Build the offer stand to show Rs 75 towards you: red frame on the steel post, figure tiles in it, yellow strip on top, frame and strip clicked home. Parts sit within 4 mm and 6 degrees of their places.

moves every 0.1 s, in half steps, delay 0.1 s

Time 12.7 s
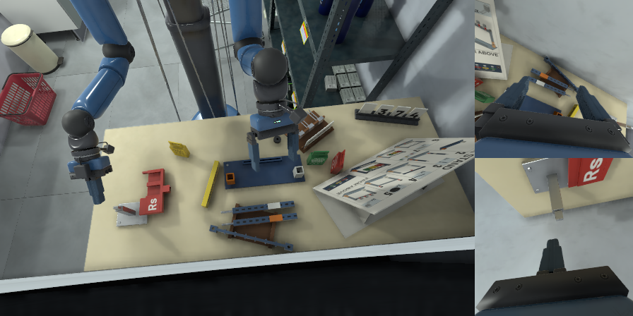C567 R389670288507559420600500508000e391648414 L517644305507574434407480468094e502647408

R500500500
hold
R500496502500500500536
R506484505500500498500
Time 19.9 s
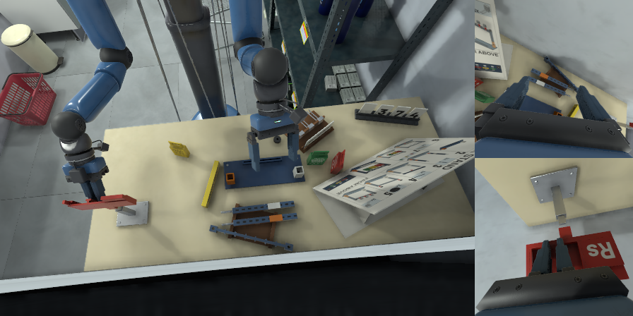C567 R387672289506571430600500508014e391648408 L517644305507574434407480468094e502647408

R502502502
hold
hold
R500500500
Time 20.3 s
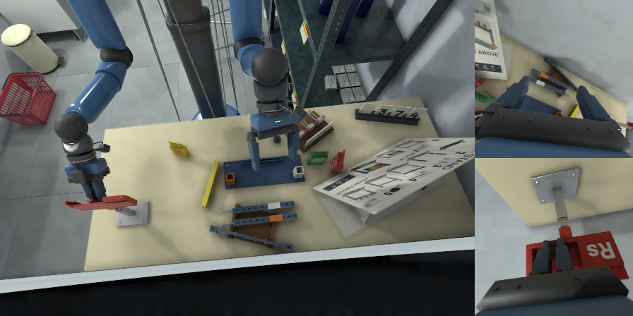C567 R388673289506571429600500508014e391648408 L517644305507574434407480468094e502647408

R500504502
R502506502
R502508502
R500512500
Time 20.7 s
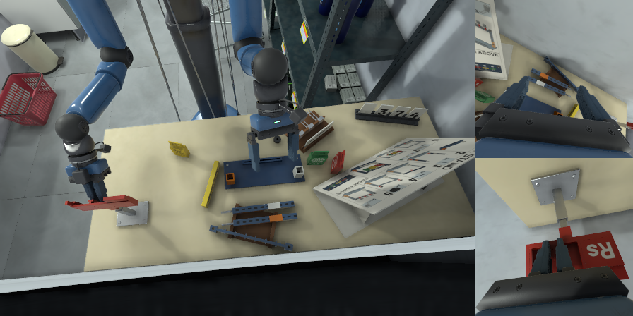C567 R388674289506571430600500508014e391648409 L517644305507574434407480468094e502647408

R500512500
R500508502
hold
hold
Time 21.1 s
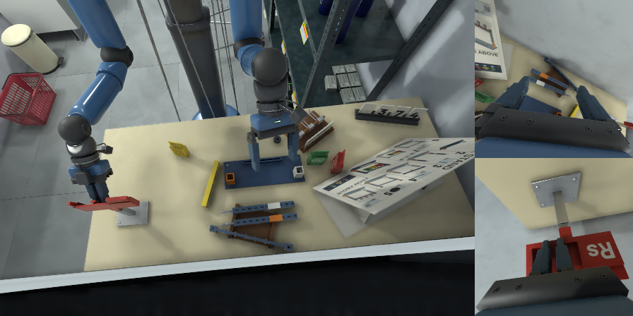C567 R388677289506571430600500508014e391648409 L517644305507574434407480468094e502647408

R500498500
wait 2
R500504500
R500510500
R500510500
R500508502
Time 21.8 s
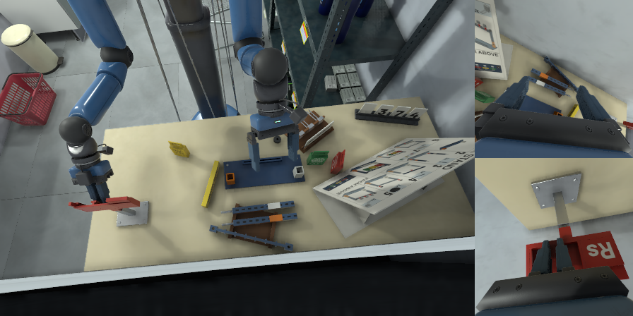C567 R388678289506571429600500508014e391648409 L517644305507574434407480468094e502647408

R500510500502500502500
R500514498504500504500
R500518498506500505500
R498524496509500507500
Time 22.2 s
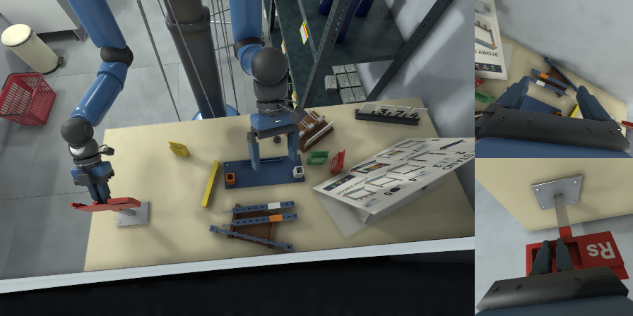C567 R388679289506571430600500508014e391648409 L517644306507574433407480468094e502647408

R498528496511500509500
R498532496511500509500
hold
hold
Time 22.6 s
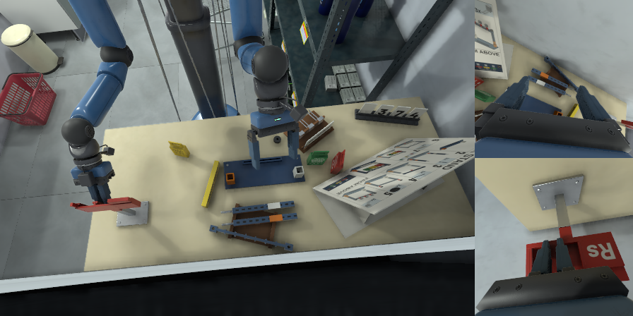C567 R388679289504571430600502508014e391648408 L517644306507574433407480468094e502647409

R498522498508500503500
R500512500504500500500
R500506500500500498500
R502500502498500496500
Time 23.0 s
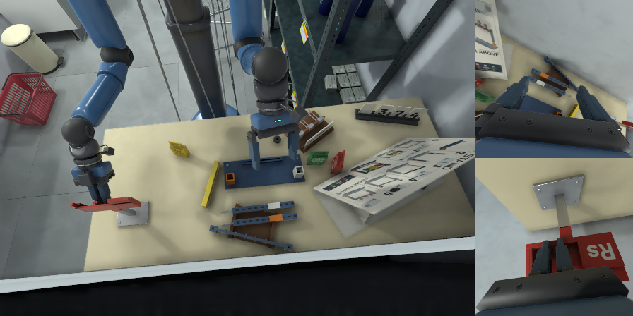C567 R387679289505571430600502508014e391648409 L517644305507574434407480468094e502647408

R502498500498500496500
R502496500
hold
hold
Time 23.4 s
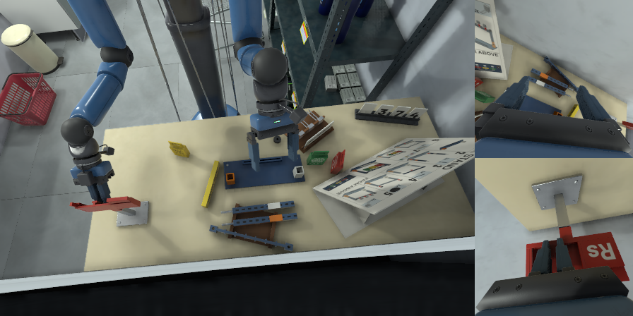C567 R387679289505571430600500508014e391648409 L517644305507574434407480468094e502647408

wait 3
R502496500
R502494500
R502494500
R502500502
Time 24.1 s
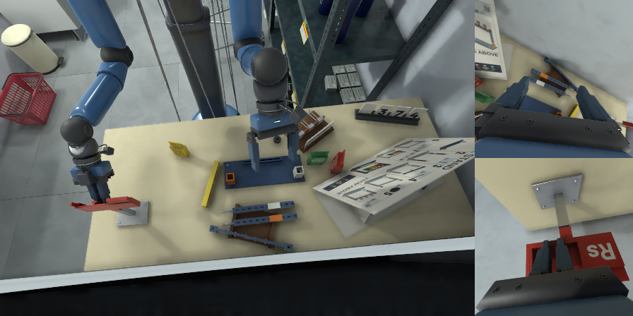C567 R388678289505571430600500508014e391648409 L517644305507574434407480468094e502647408

R500506500
R500512500502500500500
R500514498504500502500
R500518498506500505500
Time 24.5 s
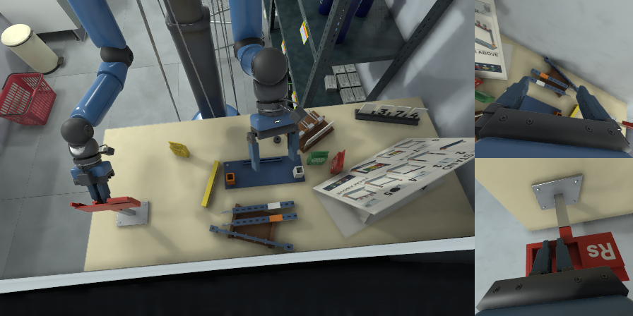C567 R388679289505571430600501508014e391648409 L517644305507574434407480468094e502647408

R500524496507500505500
R498530496509500505500
R499534494511500507500
hold
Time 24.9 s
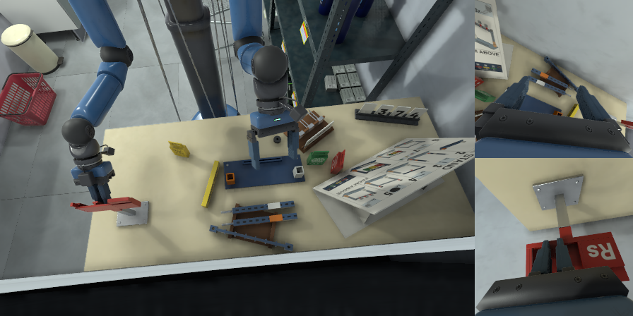C567 R388679289504571430600502508014e391648408 L517644306507574433407480468094e502647409

hold
R499536494511500507500
R497538494
R497540494513500508500
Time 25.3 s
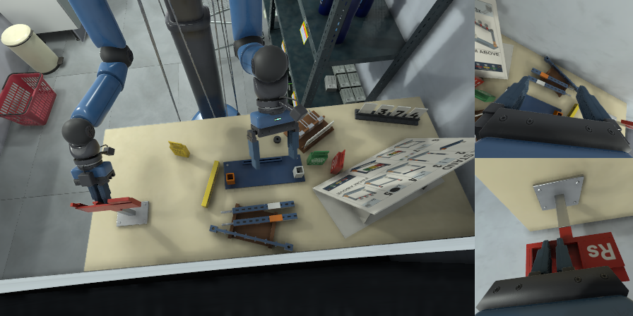C567 R388679289503572431600503508014e391648407 L517644306507574433407480468094e502647409

hold
hold
hold
R499528494508500501500
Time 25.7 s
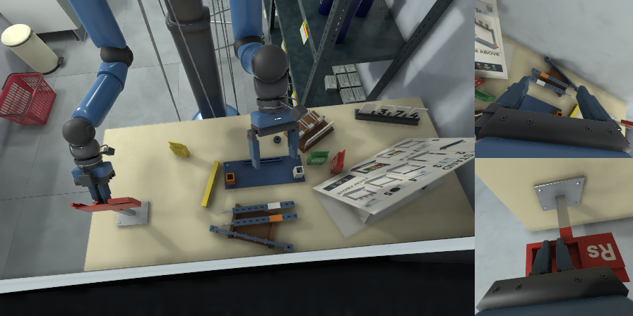C567 R388679289503572431600504508014e391648407 L517644307507574433407480468094e502647409

R500516498502500496500
R500506498501500494500
R502498500497500494500
R502496500497500494500
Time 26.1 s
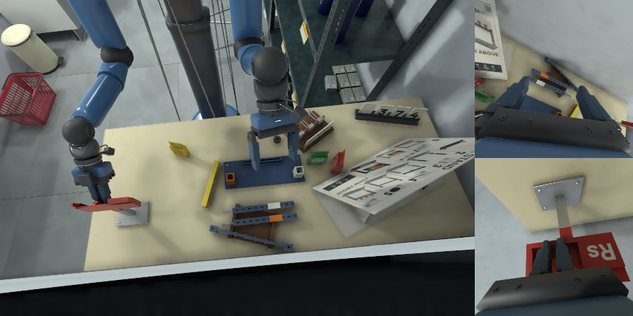C567 R388679289504572431600502508014e391648409 L517644305507574434407480468094e502647408

hold
hold
hold
hold
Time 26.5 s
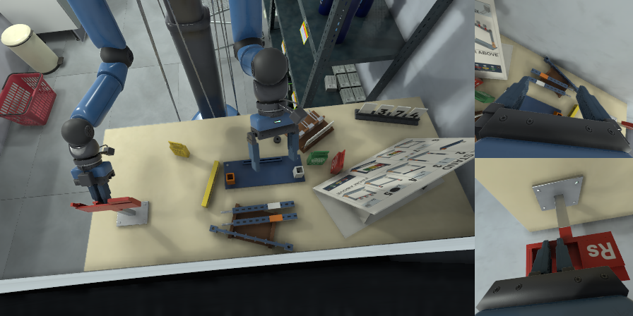C567 R388679289505572430600501508014e391648409 L517644305507574434407480468094e502647408

R502496500498500498522
hold
hold
hold
hold
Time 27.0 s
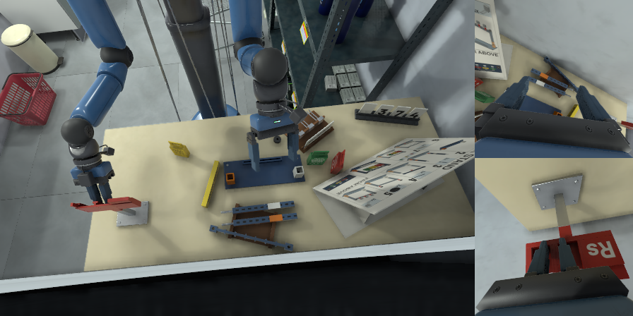C567 R388679289505571430600501508030e391648409 L517644305507574434407480468094e502647408

hold
hold
hold
hold
R499486512 L506486505500500500460
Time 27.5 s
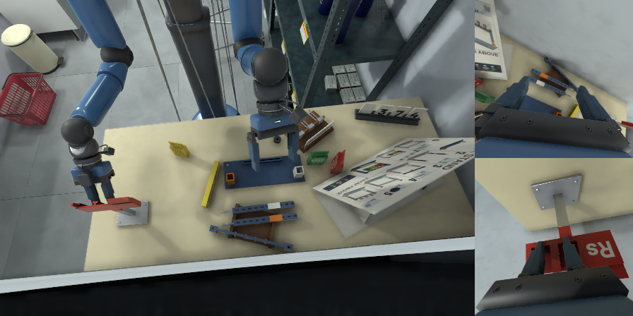C567 R388679289505571430600500508036e391648409 L517644305507574434407480468094e502647408

R497474524 L517474510500500500460
R497478540 L542480523502496500460
R496488552502502502500 L566496536502492500500
R495502560504502504500 L583508546504486502500
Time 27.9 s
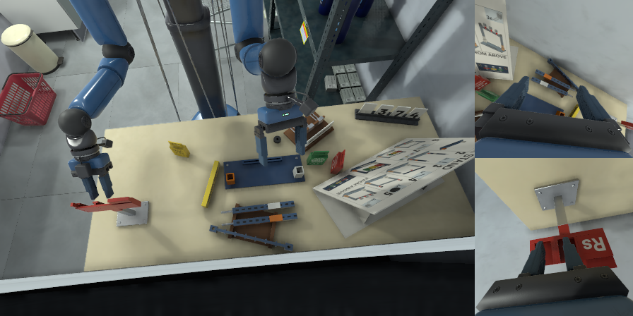C567 R387675295505571430600500508036e391648414 L523641308508575434408480466087e503647407

R495514562503502506500 L593516553506480505460
R495524562503502506500 L597522553508476503462
R495526558505502507500 L595524551508472501500
R494524550 L595526551508470501500
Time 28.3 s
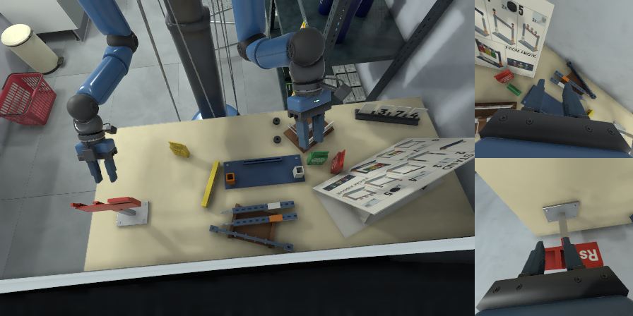C567 R386679311500574432600505506036e393648429 L546645321517578440416480449027e506647412

R495520540502500502500 L595528551508470501500
R499512524502500502500 L595528551508472499500
L595528553506472499500
L595528553506470499500
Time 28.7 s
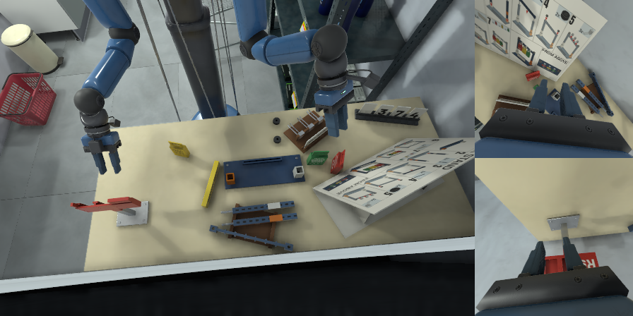C567 R386682316499574433600507506036e393647435 L565651331528581449428482433027e508647414

L593530551506470497500
L593530551505472494500
L593530551505474494500
L593530553507476495500
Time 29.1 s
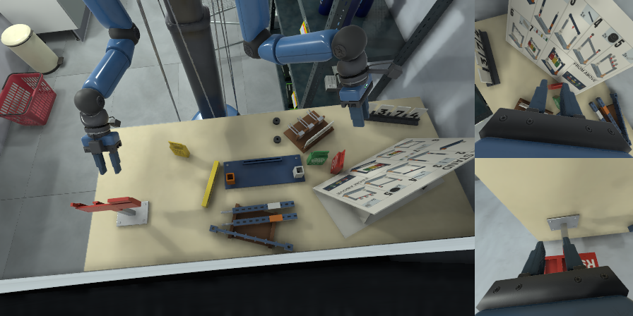C567 R386682316499574433600507506036e393647435 L586658343539582459443486419027e510647414

L593532553507476493500
L593532551505476493500
L591532551505478493500
L593534551507480491500
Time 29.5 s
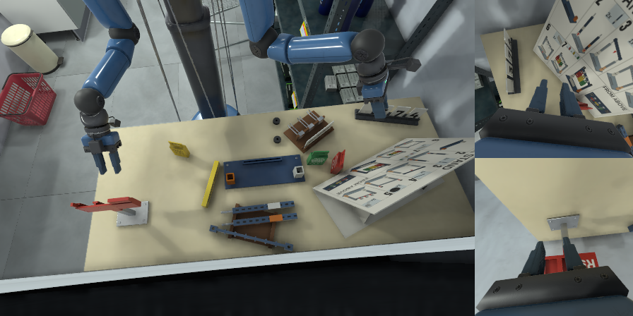C567 R386682316499574433600507506036e393647434 L606665354549582470458492409027e515646414

L591534551507480489500
L589536550505480489500
L589538550505480491500
L589540548503480492500
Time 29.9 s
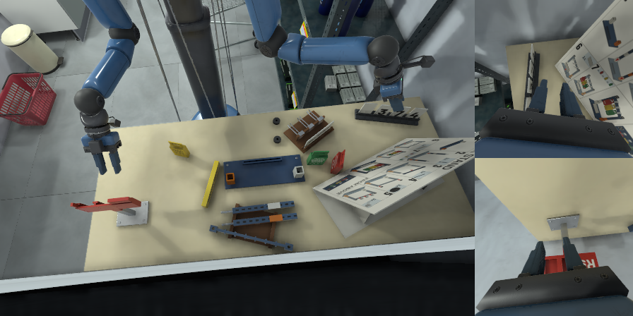C567 R386682316499574433600507506036e393647434 L626673366558579482472498404027e522645412

L585542546501482492500
L570542538501488494500
L553540528
L533532514500498498500
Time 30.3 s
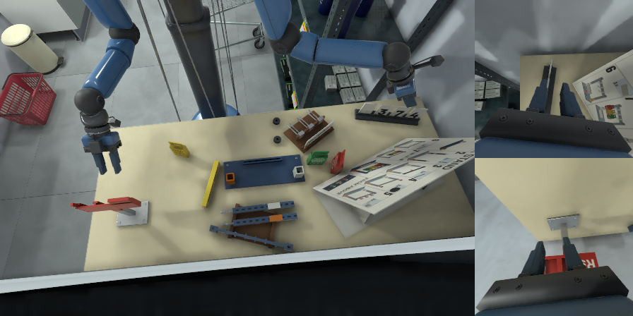C567 R386682316499574433600507506036e393647434 L643682376563577489483500401027e531642411

L512524503
L500514500
hold
hold
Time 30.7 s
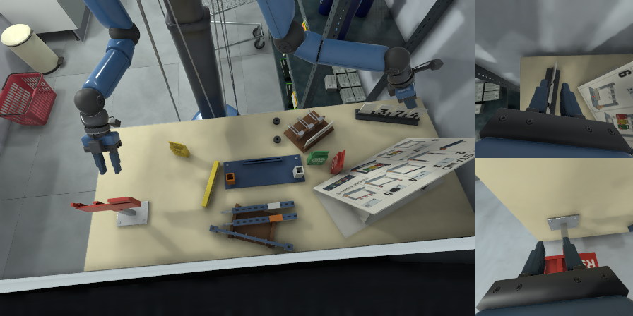C567 R386682316499574433600507506036e393647434 L646687377563577490484500401027e534640411

hold
L500514502
L500528502
L500534502
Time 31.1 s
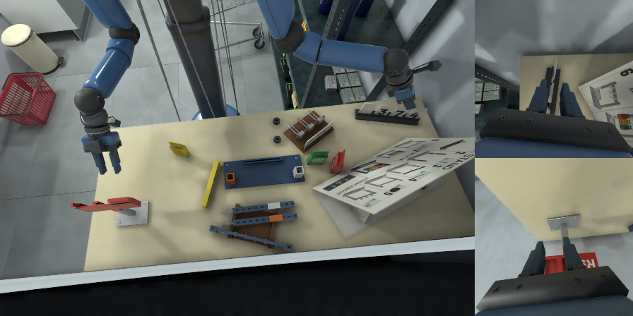C567 R386682316499574433600507506036e393647434 L646689377563577490484500401027e534640411

L500532500
L500524500
L500514500
L500506500
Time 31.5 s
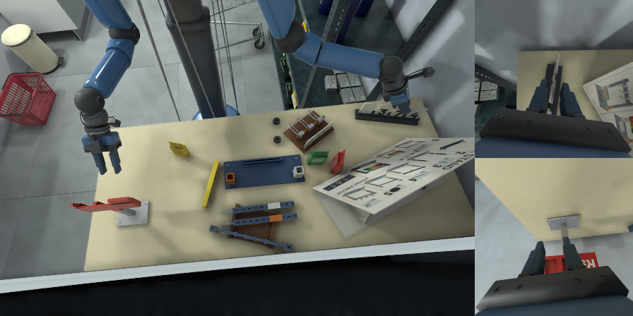C567 R386682316499574433600507506036e393647434 L646696377563577490484500401027e535640411

hold
hold
L500500500500500500472
hold
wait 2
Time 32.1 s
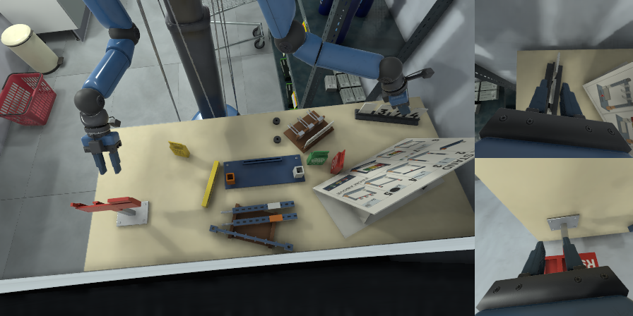C567 R386682316499574433600507506036e393647434 L646696377563577490484500401018e535640411

hold
hold
hold
hold
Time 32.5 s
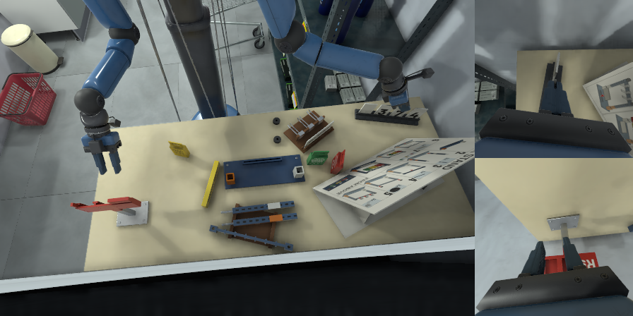C567 R386682316499574433600507506036e393647434 L646696377563577490484500401003e535640411

L500488500
L496474500
L483462490498500500500
L464456478496498502500
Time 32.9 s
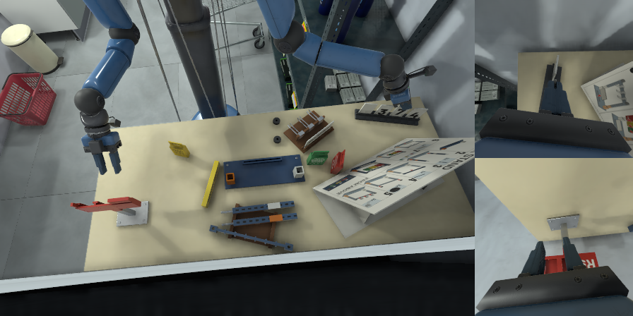C567 R386682316499574433600507506036e393647434 L646692377563577490484500401003e534640411

L442454463494496503500
L423456451487494505500
L413460448481488506500
L410462445475484509500
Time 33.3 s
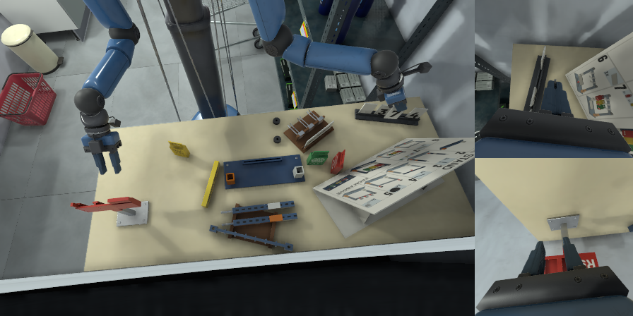C567 R386682316499574433600507506036e393647434 L631683368562577486488492401003e526644412

L410466445468482514500
L407468447462478520500
L407468447459474522500
L405468447459472526500
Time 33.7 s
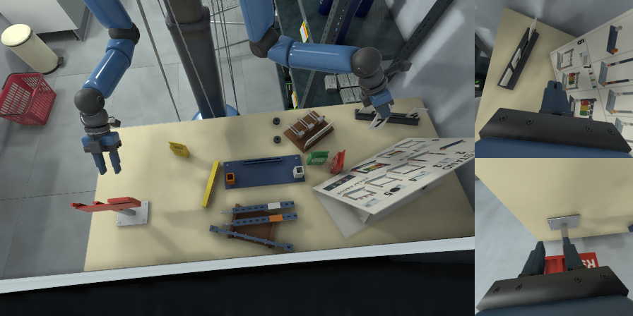C567 R386682316499574433600507506036e393647434 L609674355555580474509464407003e513647415

L403470447461472528500
L403470449462470530500
L403470451464468532500
L403470451466468534500
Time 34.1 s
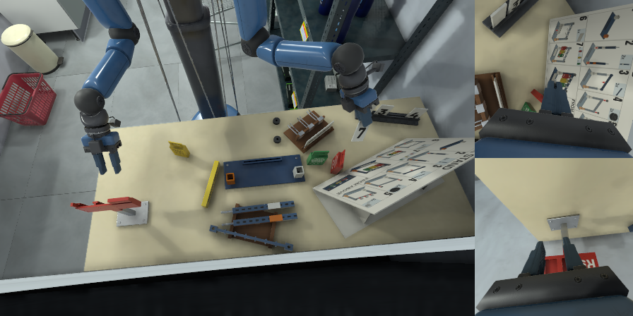C567 R386682316499574433600507506036e393647434 L590668345546581464535446423003e508648417

L403472451470468535500
L399472452472468537500
L399472454473468539500
L401474454475468539500
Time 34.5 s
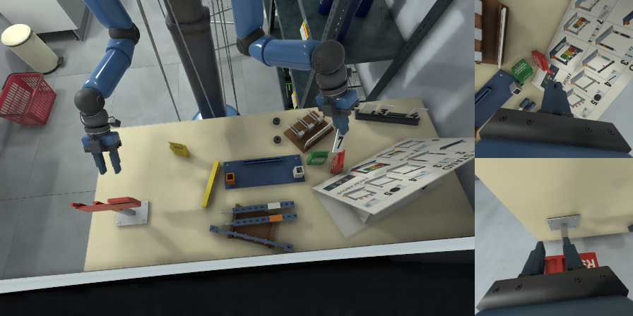C567 R386682316499574433600507506036e393647434 L568661335534583456565445448003e505648418

L399474454479466540500
L398474456481466542500
L398474456483466542500
L398474456487466543500
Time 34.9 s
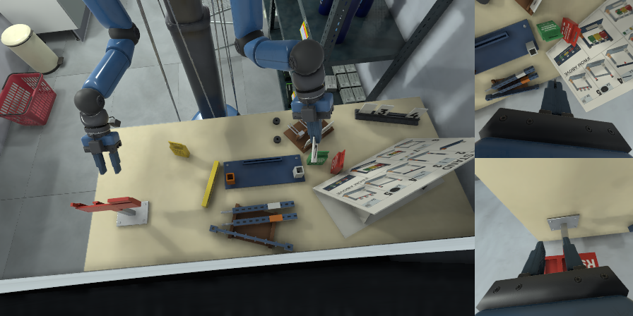C567 R386682316499574433600507506036e393647434 L546655326522584450589462476003e503648417

L396474458491464545500
L396476460493464545500
L394476462495466546500
L394476462497466544500
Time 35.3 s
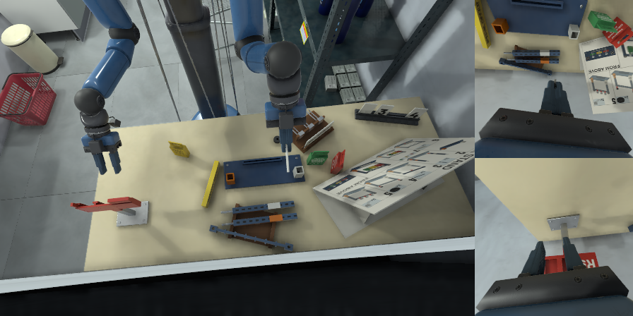C567 R386682316499574433600507506036e393647434 L520649316506585448600497507003e503647409

L396478462503466545500
L393478464505466545500
L393478466507466545500
L393478466511466546500
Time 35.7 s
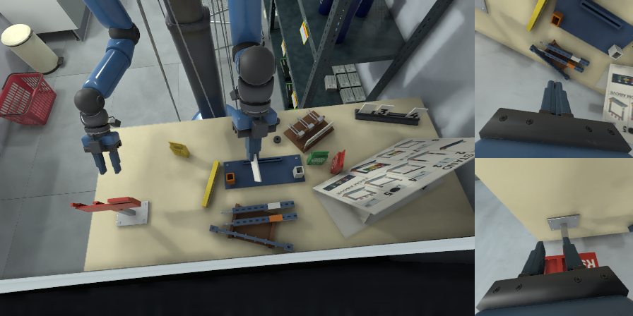C567 R386682316499574433600507506036e393647434 L497645309491587451590528533003e500645399

L393478468515466544500
L391480469517468542500
L391482469520468540500
L393482472522468539500
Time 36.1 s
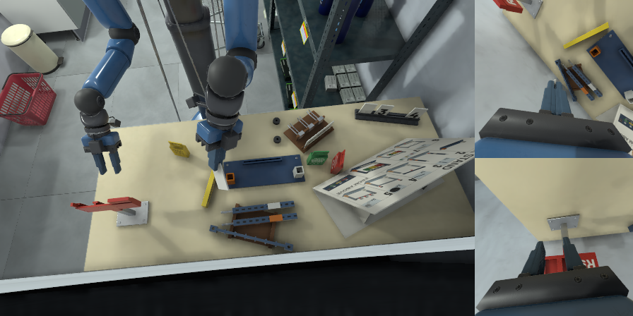C567 R386682316499574433600507506036e393647434 L476641303477587457570546555003e497642390

L392482474526468539500
L392484476528468537500
L392486476530470536500
L390488475532470536500
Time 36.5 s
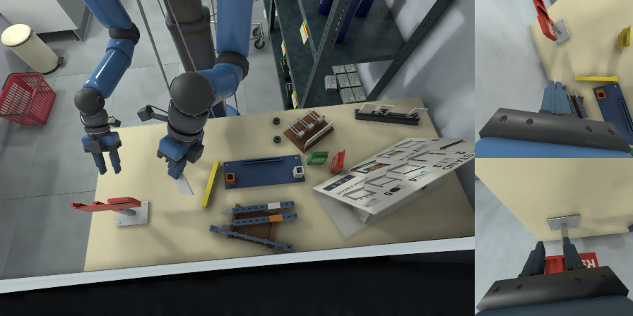C567 R386682316499574433600507506036e393647434 L449637296460586469536546581003e488634377

L390488477535472532500
L390490479537472530500
L392494480537474528500
L392500480535476524500
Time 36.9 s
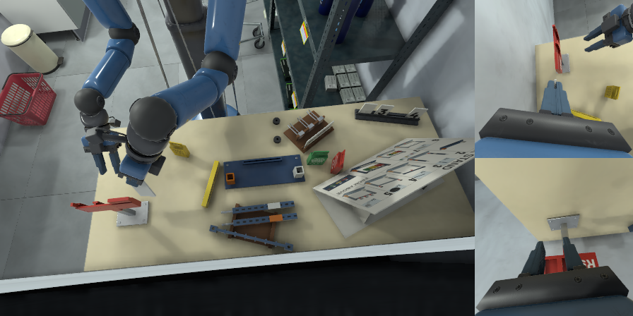C567 R386682316499574433600507506036e393647434 L427635292447583481511529595003e482628370

L391506482532480520500
L393514484528484515500
L399528485521488510500
L409540486513490508500
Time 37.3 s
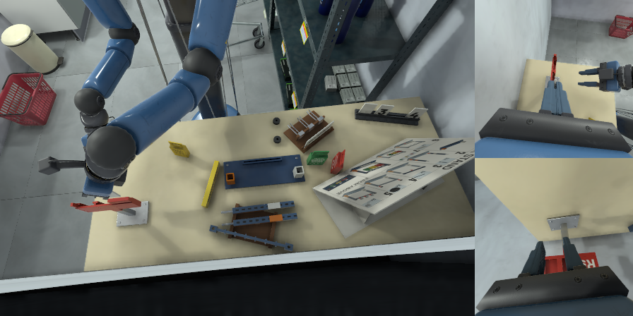C567 R386682316499574433600507506036e393647434 L404638289439579493495506600003e472619363

L439550491507494505500
L468552494504496502500
L488538497
L498522498
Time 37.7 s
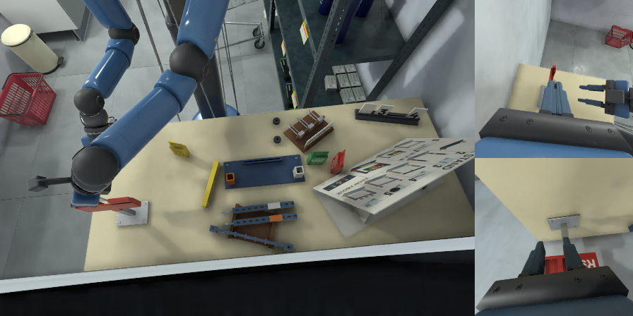C567 R385682316499574433600507506036e393647434 L392648287437577495491499600003e466613361

L502510500
hold
hold
L502502498
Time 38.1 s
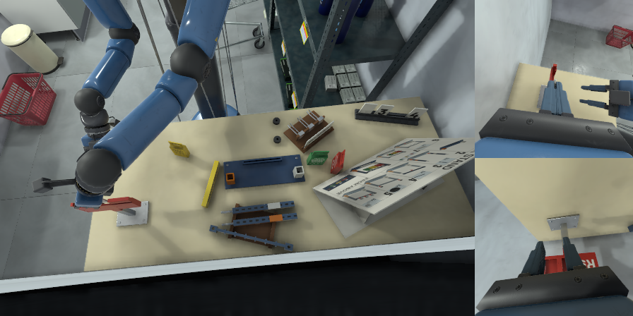C567 R386682316499574433600507506036e393647434 L392650287437577495491500600003e466613361

L506504499
L506504499
L502506500
L500506500
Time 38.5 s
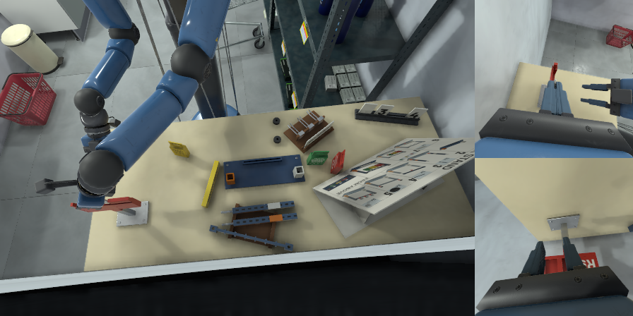C567 R386682316499574433600507506036e393647434 L392651287437577495491500600003e466613361

L500508502
L500510502
L500510500
hold
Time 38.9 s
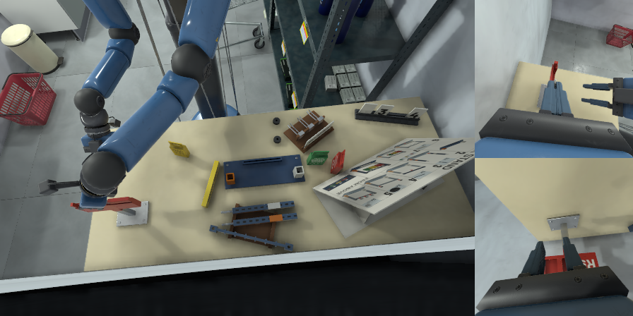C567 R386682316499574433600507506036e393647434 L392654287437577495491500600003e466614361

L500500500
hold
hold
L500512500
L500526500
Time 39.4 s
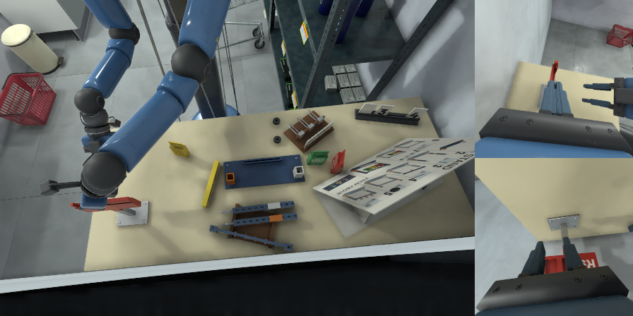C567 R386682316499574433600507506036e393647434 L392654287437577494491500600003e466614361

L500536500
L502540500
L502532500
L500520500
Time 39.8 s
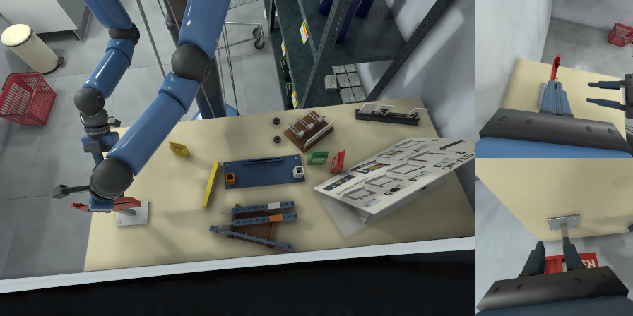C567 R386682316499574433600507506036e393647434 L393662287437577495491500600003e466614361

L500510500
L500506502
hold
L500502500
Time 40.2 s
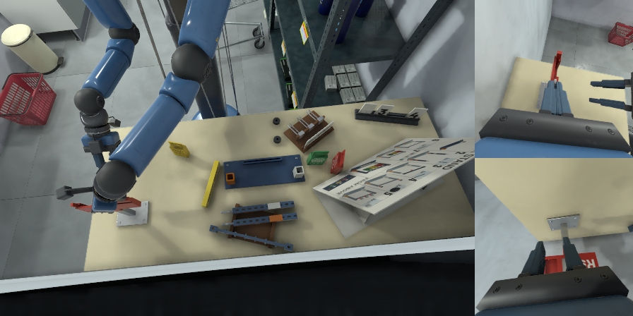C567 R386682316499574433600507506036e393647434 L392664287437577494491500600003e466614361

hold
hold
L500502500500500500525
hold
hold
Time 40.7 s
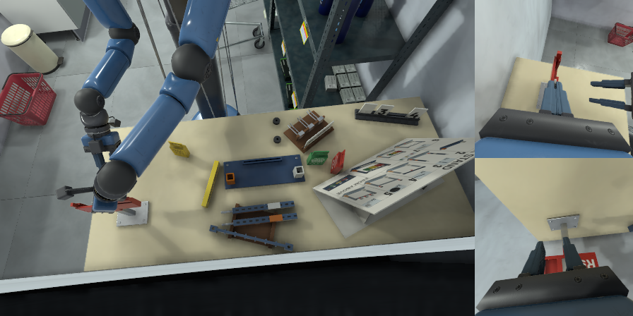C567 R386682316499574433600507506036e393647434 L393664287436577494491500600003e467614361

hold
hold
hold
hold
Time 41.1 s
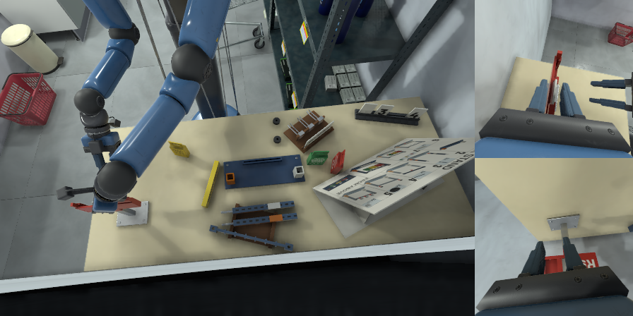C567 R386682316499574433600507506036e393647434 L392665287436577495491500600028e467614361

hold
hold
L504482500
L512464501
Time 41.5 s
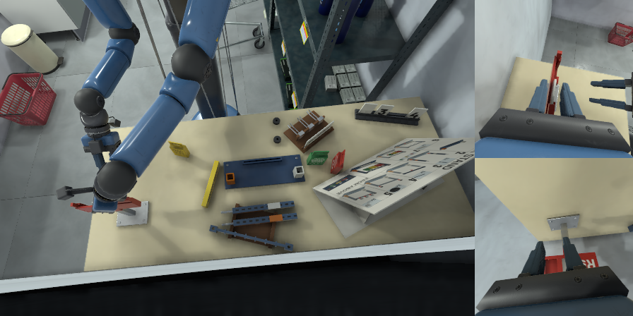C567 R386682316499574433600507506036e393647434 L393663287436577494491500600028e467614361

L532454506
L553452510498500500500
L579460513496498500500
L599476517494498497500
